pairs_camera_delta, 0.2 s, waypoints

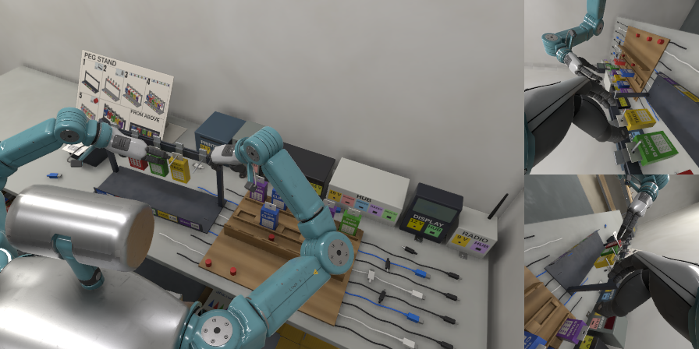R -89 -11 1010, 6 38 92, -92 -33 19, 56, tips 16 11 124, 21 82 126, 4 82 125. L -314 -49 1036, 24 17 96, -94 -20 27, 56, tips 15 -12 124, 21 -82 126, 4 -82 125. Base. Camera 948, 5 -71 -70

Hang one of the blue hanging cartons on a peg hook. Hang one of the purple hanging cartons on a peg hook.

R: position x=+2 y=+0 z=+0 rotation rx=+0.0 ry=-0.2 rz=+0.2 grip=-1 thumb thumb_x=+0 thumb_y=+0 thumb_z=+0 index index_x=+0 index_y=-1 index_z=+0 middle middle_x=+0 middle_y=-1 middle_z=+0 | L: position x=+2 y=+0 z=+1 rotation rx=+0.1 ry=-0.2 rz=+0.2 grip=-1 thumb thumb_x=+0 thumb_y=+0 thumb_z=+0 index index_x=+0 index_y=+0 index_z=+0 middle middle_x=+0 middle_y=+0 middle_z=+0 | base forward=+12 left=-98 turn_left=-6.3
